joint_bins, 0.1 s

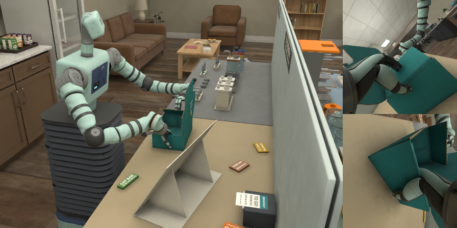R joints 44 41 -42 97 78 -66 -31, 528 -113 20, 41 -10 -91, 5 100 -8, 9, tips 12 29 103, 18 49 104, 3 52 104. L joints 37 36 -17 78 144 -87 -54, 505 132 106, 1 -68 -74, -2 74 -68, 53, tips 12 -6 104, 18 -72 105, 3 -71 105. Torso joints 227. Base. Camera 909 -1549 878, -23 88 -41, 97 25 -1

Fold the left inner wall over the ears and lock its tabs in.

128 128 128 128 128 128 128 16 128 128 128 128 128 128 128 128 128 131 130 122 131 117 132 134 170 128 128 128 128 128 128 128 128 128 128 128 128 128
